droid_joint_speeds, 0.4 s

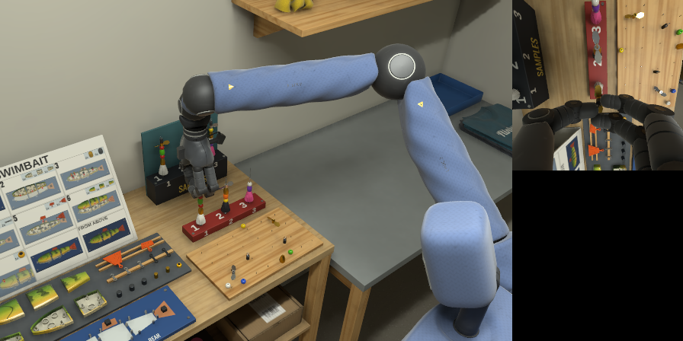R joints 135 1 -122 81 -69 49 -13, 791 108 1028, 0 -1 -100, -100 3 0, 0, tips 0 -10 159, 15 13 161, -15 1 157. Torso joints 441. Base. Camera -211 671 1937, 65 -49 -59, -57 -82 5

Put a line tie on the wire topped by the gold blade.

[0.03, 0.00, 0.00, -0.02, -0.02, 0.03, -0.02, 1.00, 0.000, 0.000, 0.000, 0.000, 0.000, 0.000, 0.000, 0.000, 0.000, 0.001, 0.000, 0.000, 0.000]
